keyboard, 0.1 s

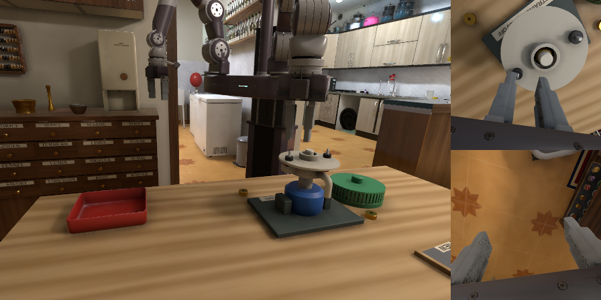R -284 79 1086, 0 100 0, 70 0 -72, 94. L 160 109 523, 1 100 0, 89 -1 -46, 27. Base. Camera 305, 1 27 96, 100 -3 0

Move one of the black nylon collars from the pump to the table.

L> a2 f3 s1 e2
